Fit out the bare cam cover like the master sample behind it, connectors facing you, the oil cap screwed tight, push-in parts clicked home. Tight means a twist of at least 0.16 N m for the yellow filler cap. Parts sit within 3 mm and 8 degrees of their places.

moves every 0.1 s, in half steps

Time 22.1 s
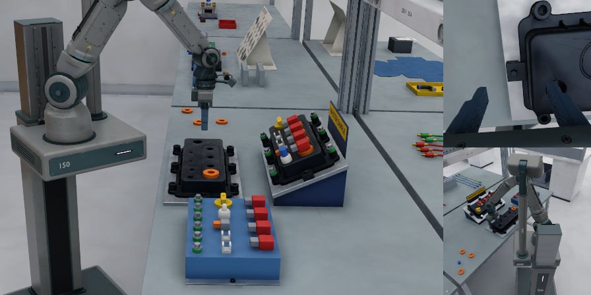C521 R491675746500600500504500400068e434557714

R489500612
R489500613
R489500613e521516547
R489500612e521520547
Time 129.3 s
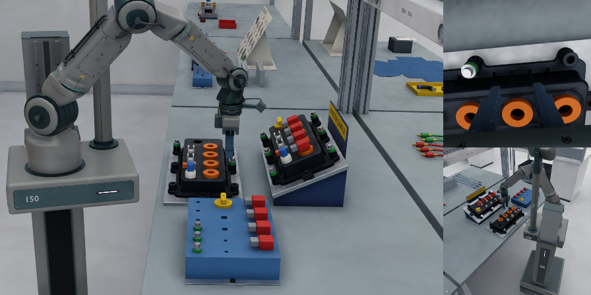C521 R510675676500600500503500400036e447565641

R478498389
R477498387
R477498387e462490447
R478498389
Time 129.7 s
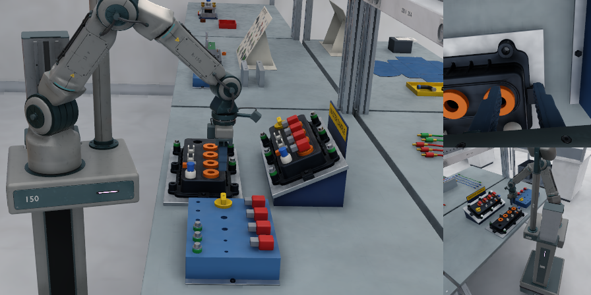C521 R506675652500600500503500400036e439562630

R478498389
R478498389
R477498387
R479500387500500500500
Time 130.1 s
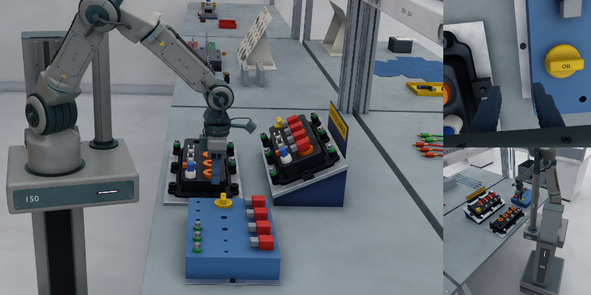C521 R501674628500600500503500400036e432562621

R478500389
R478498389
R478498389
R478498389
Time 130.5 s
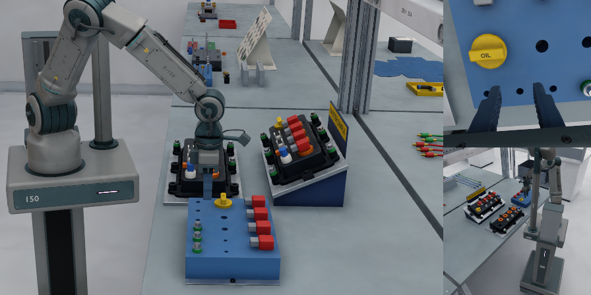C521 R497674604500600500503500400036e426563612

R480502393
R481504401e481522454
R486506426
R491508453
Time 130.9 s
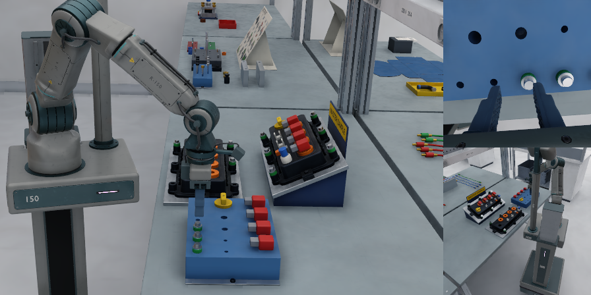C521 R493675584500600500503500400036e422567603

R496506481
hold
hold
R500498500
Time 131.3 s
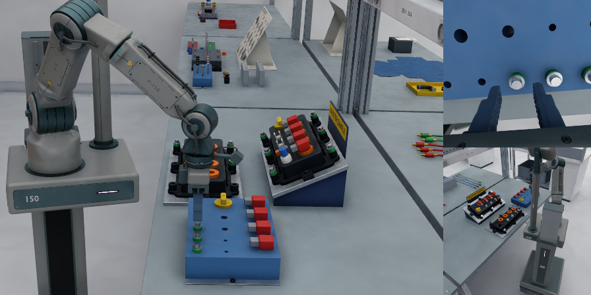C521 R492676581500600500503500400036e422568602

hold
hold
R500518500
R502538500
R502544500
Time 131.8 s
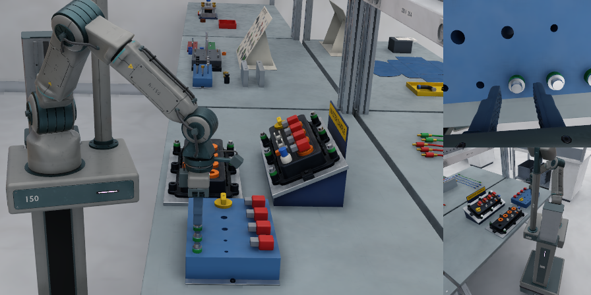C521 R492679581500600500503500400036e423570601

R500536502
R498520502
hold
hold
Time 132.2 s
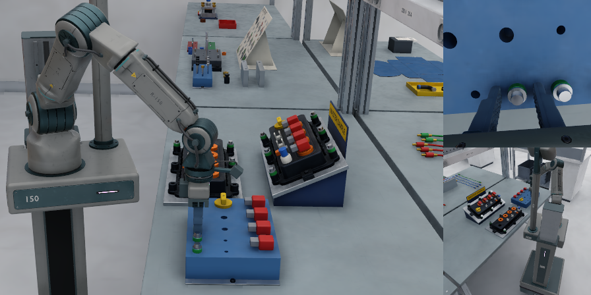C521 R492684581500600500503500400036e425572599

R500500500500500500473
hold
hold
hold
R500496500
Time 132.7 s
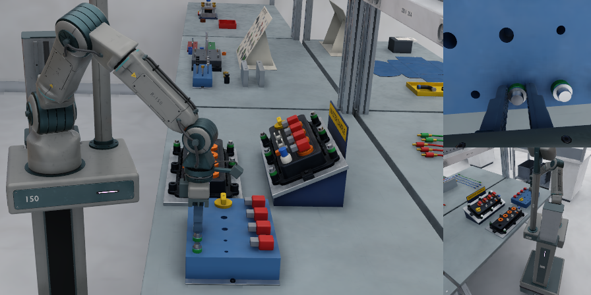C521 R493684581500600500503500400020e425572599

R500482500
R500462502
R496440516
R492424533
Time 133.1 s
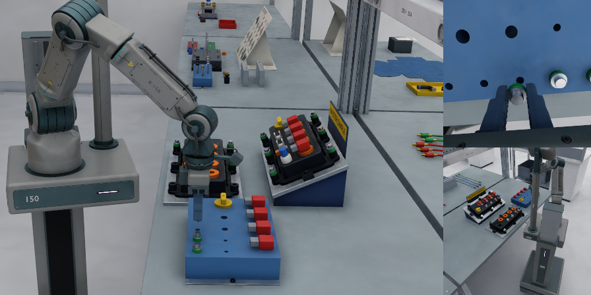C521 R492675583500600500503500400020e422568602

R487434563
R482456587
R480478602
R480492608
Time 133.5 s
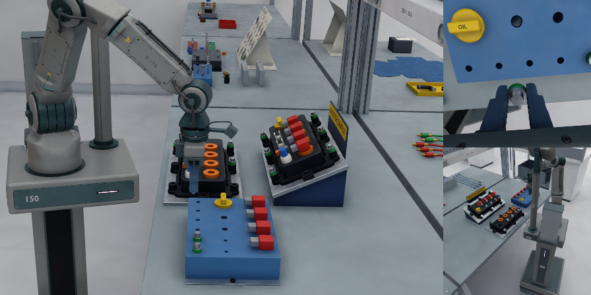C521 R488666602500600500503500400020e417558614

R478498608
R480500606
R480500606
R478500606
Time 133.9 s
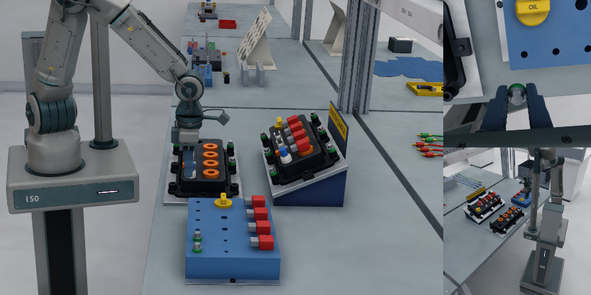C521 R484667625500600500503500400020e416552626

R478498606
R478498608
R480500608
R480500606
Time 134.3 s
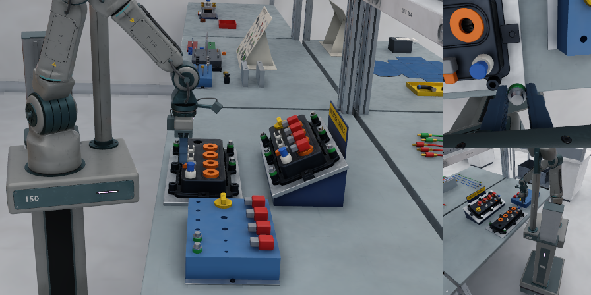C521 R479667648500600500503500400020e414549637

R480500606e500494532
R480500606e503496528
R478500606e507498529
R480502606
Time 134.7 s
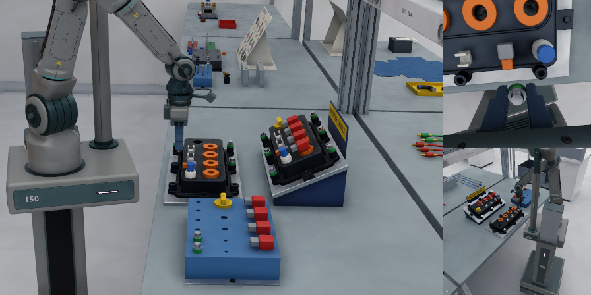C521 R475666671500600500503500400020e415548644

R480510606
R480520602
R482538589
R486552571
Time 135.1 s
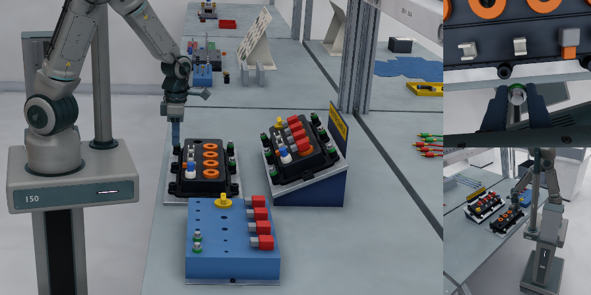C521 R471673691500600500503500400020e423550649

R491548541
R498536518
R498518502
R500506498
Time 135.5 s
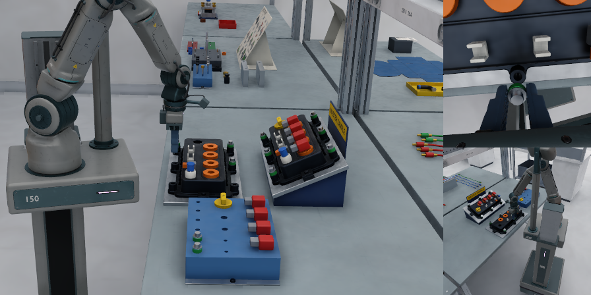C521 R470679695500600500503500400020e431554652

R500500500
hold
R500502500
R502514498
R502530498
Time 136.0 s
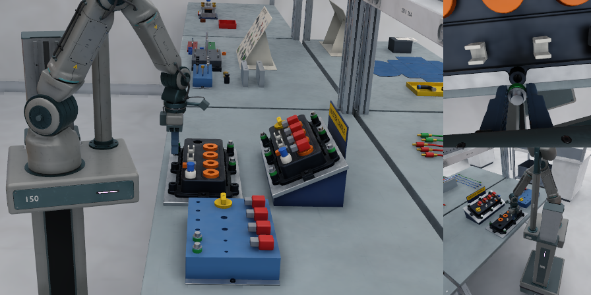C521 R470681695500600501503501400020e433554652

R502536498
R500534500
R500528500
R500524500
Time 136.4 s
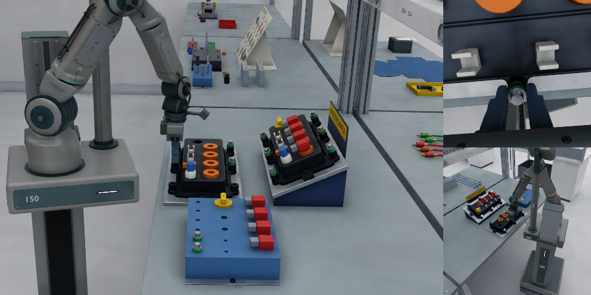C521 R470688695500600500503500400020e439558654

R500522500
R500524500
R500524500500500500500
R500522500
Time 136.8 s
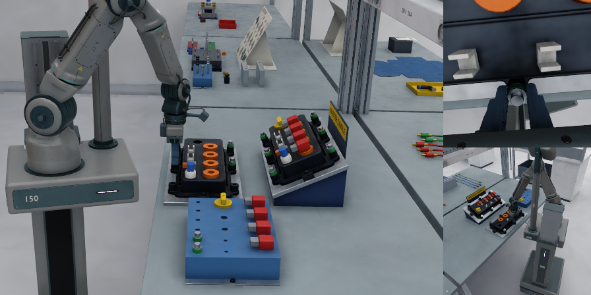C521 R470689695501600500503500400020e440558655

hold
hold
R500510500
R500502500500500500513
R500500500
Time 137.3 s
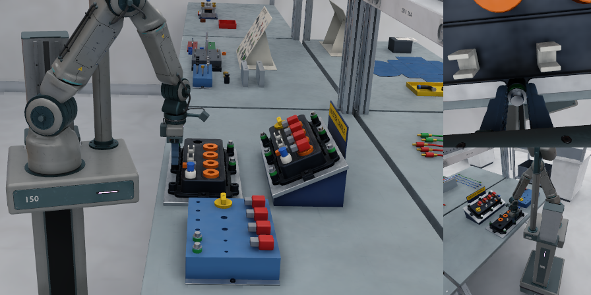C521 R470689695500600500503500400025e439558655

hold
hold
R500496500
R500482500
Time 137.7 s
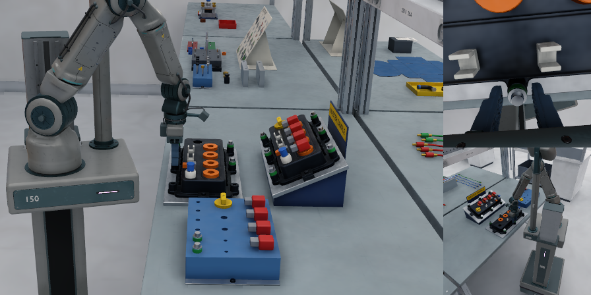C521 R470689695501600500503500400033e439558655

R500462498500500500503
R501438488
R503424474
R508432447
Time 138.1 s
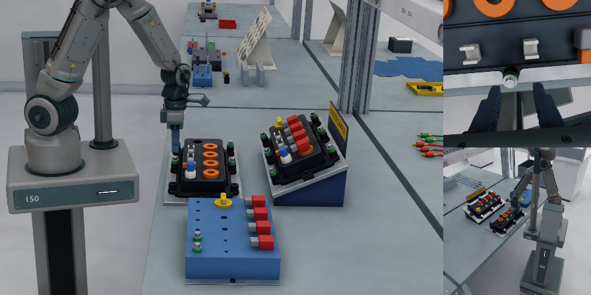C521 R471675691501600500504500400036e429552651

R513452421
R517476403
R518490397e476496461
R518498395e485502458
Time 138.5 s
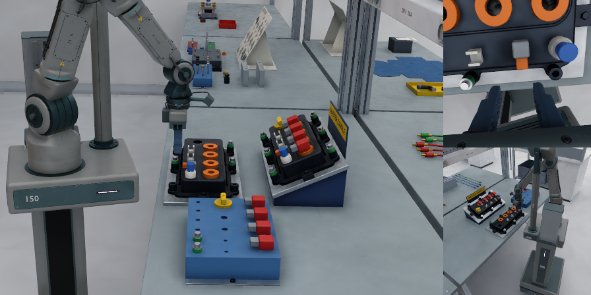C521 R474670673501600500503500400036e419549644

R518500393e488504460
R518502393e492504463
R518500393e494506461
R518500395e497510459
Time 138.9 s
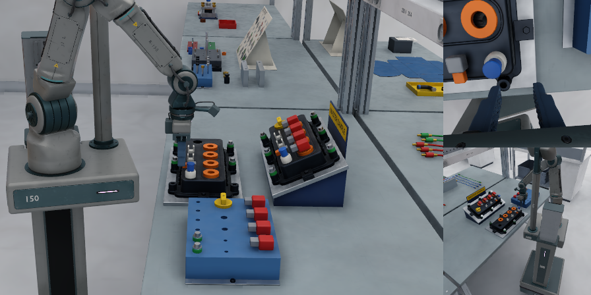C521 R479671648500600500504500400036e417550635

R518500395e499512458
R518502395e501514456
R520500394
R518500395
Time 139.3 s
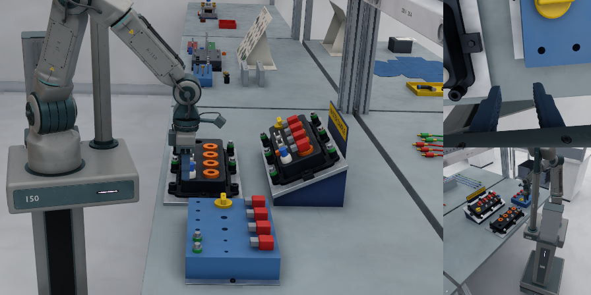C521 R483671625501600500503500400036e417553626

R518500395
R518500395
R520500394
R518500395
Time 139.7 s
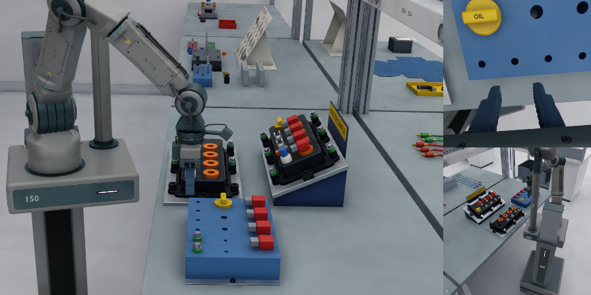C521 R487671603501600500503500400036e417558615

R518502393
R520502394500500500500
R520504396
R517510401
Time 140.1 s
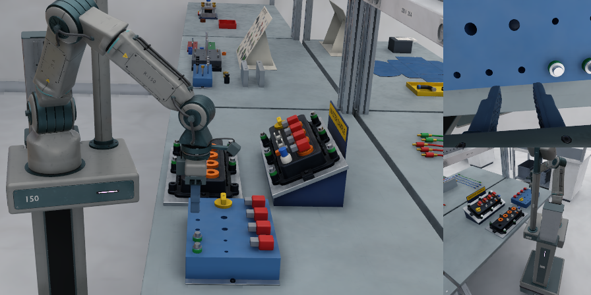C521 R491671580500600501503501400036e419565604

R514516413
R511520439e508536463
R506520466
R501512488
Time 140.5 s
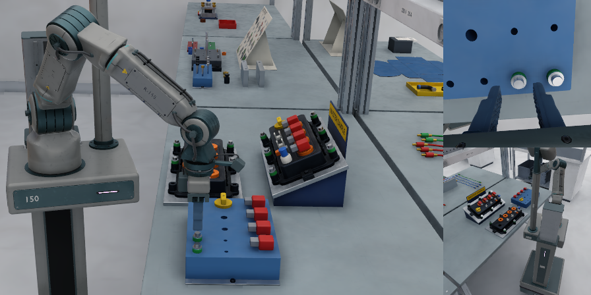C521 R493675569500600500503500400036e421573596

hold
hold
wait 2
R502500502
hold
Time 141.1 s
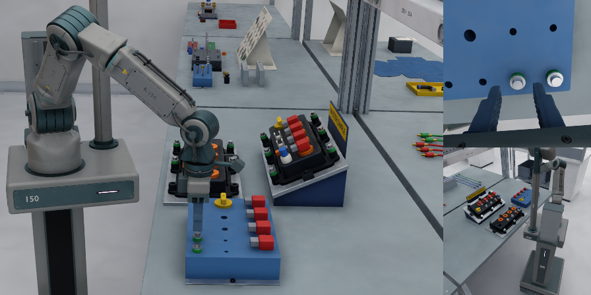C521 R493675569500600500503500400036e421573596

hold
hold
R500520500
R500538498
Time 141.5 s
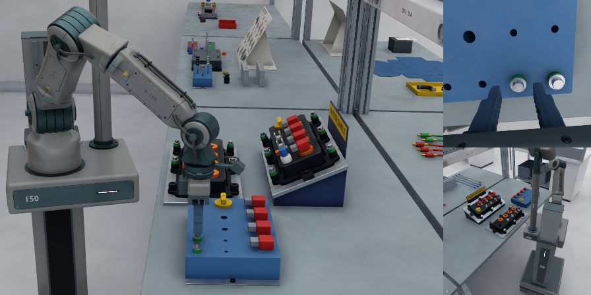C521 R493678569500600500503500400036e421573595

R500544498
R498536498
R498522500
hold
